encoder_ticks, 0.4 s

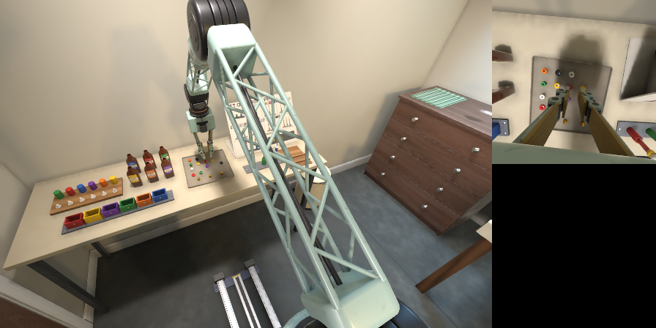R joints -2 58 76 -1 47 5, 971 28 70, -1 -1 -100, -5 -100 1, 23. Torso joints 146. Camera 58 178 803, 69 -28 -67, -38 -92 0
2026,2707,2910,2037,2582,2107,23,146

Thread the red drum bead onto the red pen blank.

2019,2713,2909,2046,2568,2108,23,146
